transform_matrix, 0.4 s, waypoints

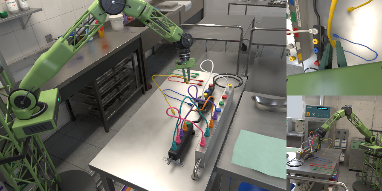R 974 -85 151, -7 -38 -92, -89 45 -12, 13. Base. Camera 510 -1183 829, 14 84 -53, 96 -24 -12
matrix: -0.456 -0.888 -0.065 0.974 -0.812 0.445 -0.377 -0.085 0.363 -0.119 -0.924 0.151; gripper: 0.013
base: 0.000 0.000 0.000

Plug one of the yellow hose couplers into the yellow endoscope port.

matrix: -0.194 -0.966 -0.173 1.042 -0.664 0.259 -0.702 -0.140 0.722 -0.021 -0.691 0.133; gripper: 0.000
